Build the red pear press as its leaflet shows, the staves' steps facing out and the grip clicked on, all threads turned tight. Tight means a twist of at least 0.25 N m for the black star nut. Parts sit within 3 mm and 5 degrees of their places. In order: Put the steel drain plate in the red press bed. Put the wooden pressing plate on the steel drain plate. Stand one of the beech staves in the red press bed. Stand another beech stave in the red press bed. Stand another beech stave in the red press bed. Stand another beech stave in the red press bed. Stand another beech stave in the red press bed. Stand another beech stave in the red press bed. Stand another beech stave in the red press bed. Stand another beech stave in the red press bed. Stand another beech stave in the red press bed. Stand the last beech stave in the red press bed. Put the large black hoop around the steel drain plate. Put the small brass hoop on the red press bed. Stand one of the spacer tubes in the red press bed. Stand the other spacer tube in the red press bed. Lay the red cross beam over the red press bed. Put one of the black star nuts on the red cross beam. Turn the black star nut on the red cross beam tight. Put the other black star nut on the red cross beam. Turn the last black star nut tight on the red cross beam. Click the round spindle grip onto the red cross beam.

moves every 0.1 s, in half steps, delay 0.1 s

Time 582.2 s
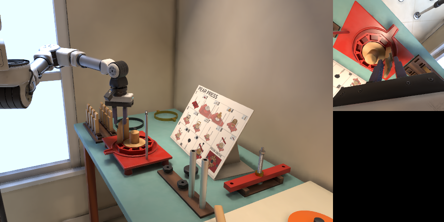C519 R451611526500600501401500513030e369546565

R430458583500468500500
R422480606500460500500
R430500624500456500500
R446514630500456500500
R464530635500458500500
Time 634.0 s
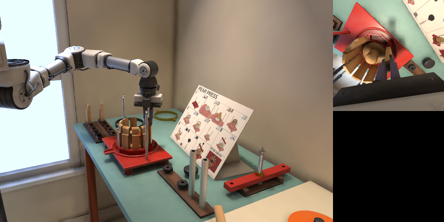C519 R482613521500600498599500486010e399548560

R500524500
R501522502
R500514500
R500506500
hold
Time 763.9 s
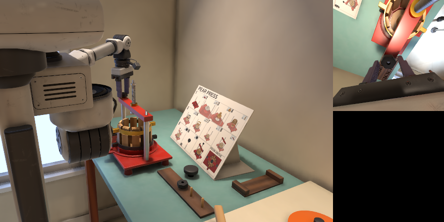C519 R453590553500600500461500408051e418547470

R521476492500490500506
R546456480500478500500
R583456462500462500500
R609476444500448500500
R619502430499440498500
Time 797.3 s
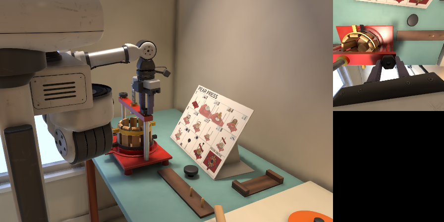C519 R483590496501600499557499418037e401546459

R501500502502620501500e499494498
R500500500502620501500
R500500500502620501500e501490498
R500500500502620501500
R500500500501620502500e501504502
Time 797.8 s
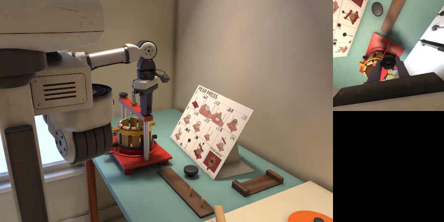C519 R483590496500600500453500412037e401547460

R500500500501622502500e499494498
R500500500501622502500
R500500500501612502500
R500500500501572502500
R500500500501530502500
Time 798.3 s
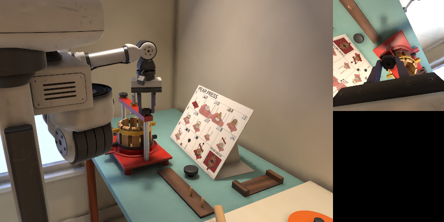C519 R483590496501600500400501498037e401548460

hold
hold
R500500500501506502515
hold
hold
hold
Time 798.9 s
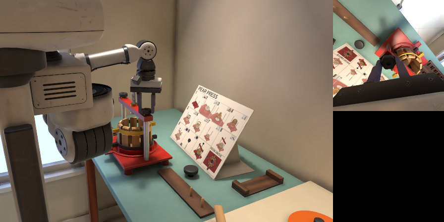C519 R483590496501600500400501510042e401549460

hold
hold
hold
hold
R507472494500494500526e504460491
R516450485500482500500e512442490
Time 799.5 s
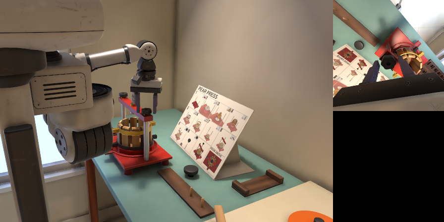C519 R483590496500600500401500511052e401549461

R540458466500456500500e522446498
R562490449499430498500e533458507
R574536445499420498500
R574574452499422498500
R575596464499424498500
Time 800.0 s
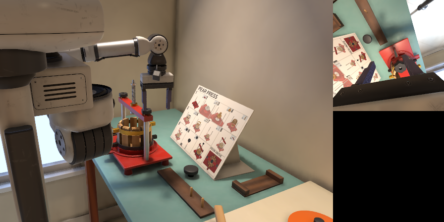C519 R494586487500600500405500468078e408537461

R575602472499426498500
R576604480501428498500
R577606486501430498500
R577606494501432498500
R575606501499436498500
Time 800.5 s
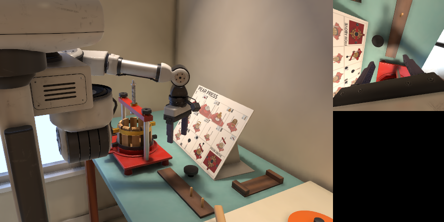C519 R514612480500600500446500416078e424539470

R559596504499450498500
R538580503501468498500
R520550503501484498500
R507526502
hold
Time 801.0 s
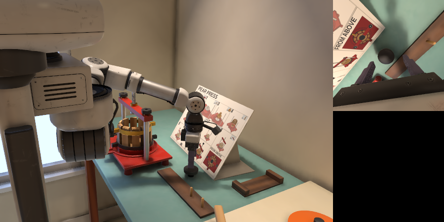C519 R527634480500600500482500402078e440550477

R500502500500500500500
R502500499
hold
hold
hold
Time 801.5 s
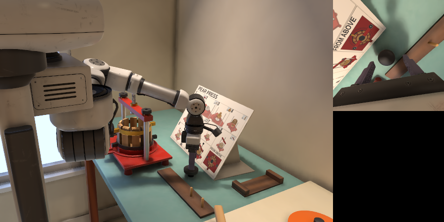C519 R527635480500600500482500402078e440550477

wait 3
R496512507
R492524515
R493536512
R495542506
R500542500
R500536500
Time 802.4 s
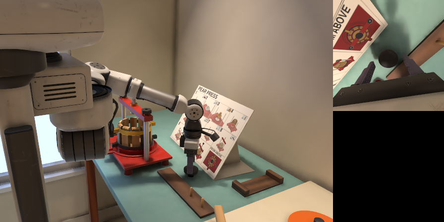C519 R526642482500600500482500402078e440553478

R500520500
hold
R500502500
R500500500500500500460
R500500500500500500460
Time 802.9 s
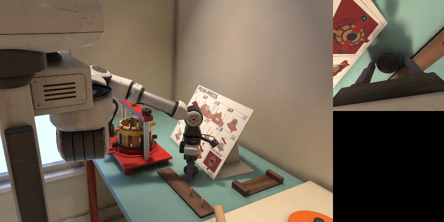C519 R526647482500600500482500402078e440556478

R500500500500500500460
R500500500500500500460
R500500500500500500460
R500500500500500500490
R500500500500500500490
R500500500500500500490
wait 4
R491470507
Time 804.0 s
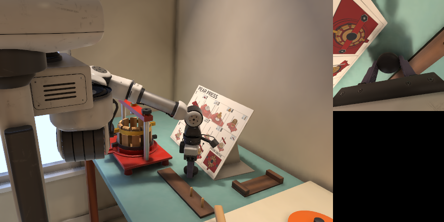C519 R526647482500600500482500402055e440556478

R481438512500498500500
R462408521
R451394526500496500500
R445386533
R443384533500496500500
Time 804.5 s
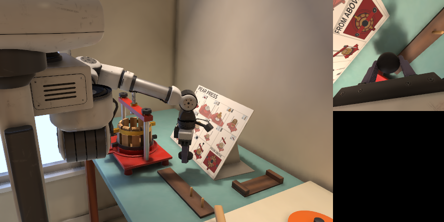C519 R518627487501600500484501401055e429543473

R443384535e443464469
R443386535499496502500e447488476
R442388536499496502500e455486475
R442388536500496500500e462486476
R440386536500496500500e467490478
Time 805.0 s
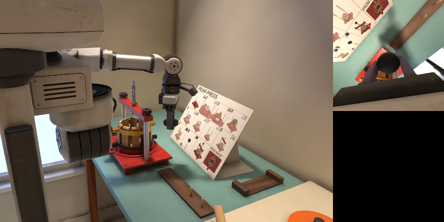C519 R503597496500600500487500401055e415537465

R436390539499494502500e473484479
R428398546501494502500
R421408550501494502500
R413414552500494500500e480486481
R412418555500494500500e485490485
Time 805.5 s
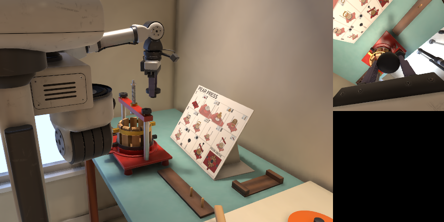C519 R486572506500600500491501400055e410532460

R406430558500494500500e489498491
R405444559501494502500e492498494
R413476552501494502500
R431504543e489498491
R460520526501498502500e491498490
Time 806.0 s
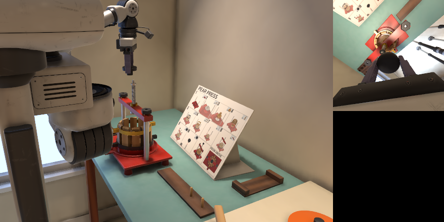C519 R462556521501600500496500400055e407531458

R484514511
R499506502
hold
R500502500
hold
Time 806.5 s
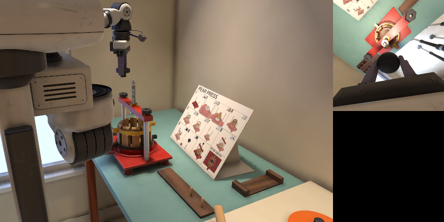C519 R457559524500600500497500400055e405531457

hold
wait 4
R510500499
R519502501
R523502502
R523502502499500498500
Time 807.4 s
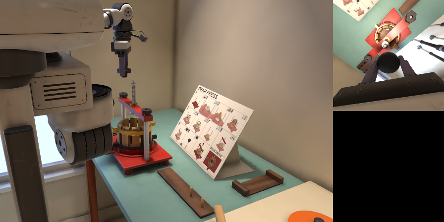C519 R459559524500600500497500400055e406531457

R523502500
R523502500
R525502499498500501500
R523502500
R515502502
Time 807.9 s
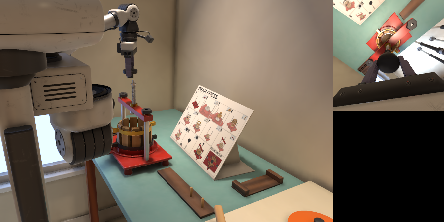C519 R465560524501600499497499400055e409531460

R509502502
R502508499
R500516500
R500520500
R500520500
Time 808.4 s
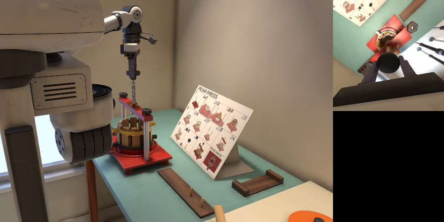C519 R467562524500600499497499400055e410532460

R500520500
R500518500
R500512500
hold
hold
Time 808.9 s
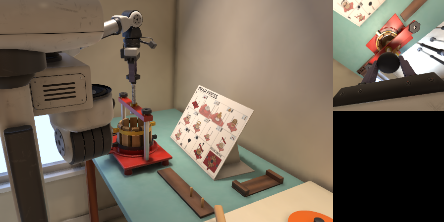C519 R467565524501600500497500400055e409534461

R500518500
R500524500
hold
R500524500
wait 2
R500508500
R500494500
R500492500
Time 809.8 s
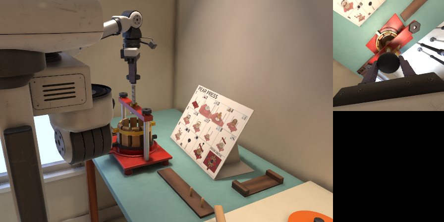C519 R467566524501600500497500400055e409534461

hold
hold
R500492500500500500517
hold
hold
hold
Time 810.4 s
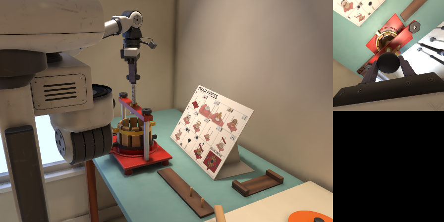C519 R467565524501600500497500400062e409534460

hold
hold
hold
hold
R500470500
R500440500e518484503
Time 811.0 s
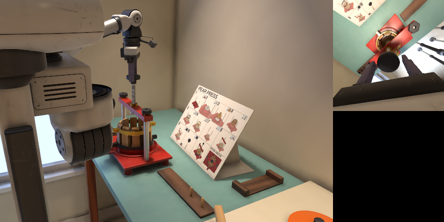C519 R467564524500600499497499400072e409533460

R501420498e528484511
R500440500e523488506
R500470500e513492502
hold
hold
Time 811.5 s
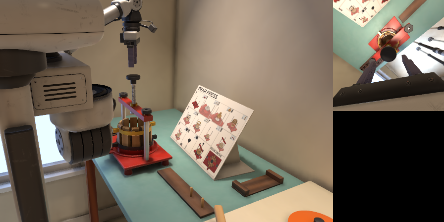C519 R467550524501600499497499400072e414530462

hold
R500496500e498494501
R500484500e498482501
R500466500e500464500
R500454500e502456499
R500452500e502454499
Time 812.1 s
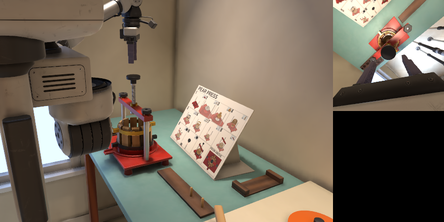C519 R467546524500600499497499400072e414526462

R500458500e500458500
R500472500e498468499
Re498486501
hold
hold
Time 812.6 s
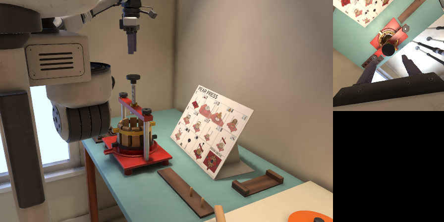C519 R467538524500600499497499400072e414517462

hold
hold
hold
hold
hold
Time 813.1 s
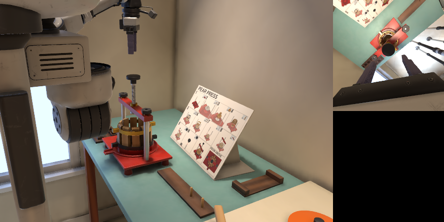C519 R467538524500600499497499400072e414517462

hold
hold
hold
hold
hold
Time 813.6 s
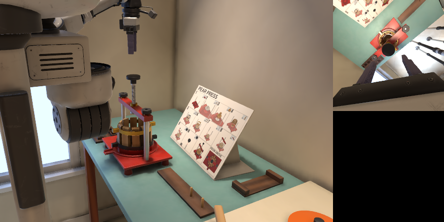C519 R467538524500600499497499400072e414517462

done
